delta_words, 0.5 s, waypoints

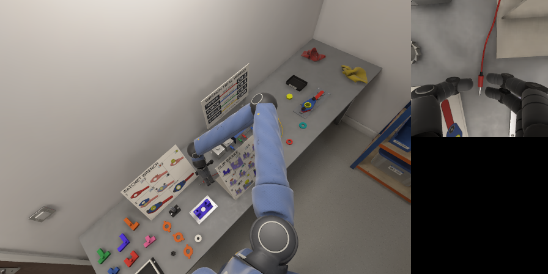R -204 1402 543, 0 100 0, 57 0 -82, 23, tips 0 -23 159, 15 22 160, -15 22 160. Base. Camera 2245, -12 85 52, 99 14 0

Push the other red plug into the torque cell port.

R left 3 down 43 near 3 tipaway 0t500500499i500501500m500499500 B500500500
